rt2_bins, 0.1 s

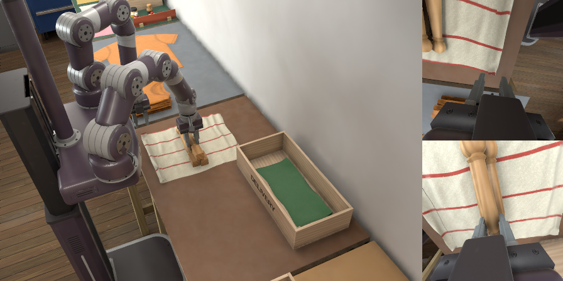R 375 102 854, 0 -3 -100, 100 0 0, 29. L 212 277 886, 0 0 -100, -100 0 0, 35. Base. Camera 67 -1070 1923, 24 71 -66, 93 -37 -6

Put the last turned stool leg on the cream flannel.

0 128 128 127 130 128 128 135 128 128 128 128 128 128 161 128 128 128
